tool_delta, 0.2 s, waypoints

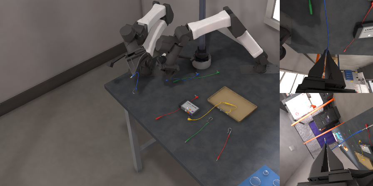R -129 1112 1247, 30 18 -94, 16 96 23, 4. L 35 1238 1334, -43 89 -17, 34 -1 -94, 6. Camera 1343, -6 70 71, 100 9 0

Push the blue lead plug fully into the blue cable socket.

R395497539495451485497 L535524425513487546494
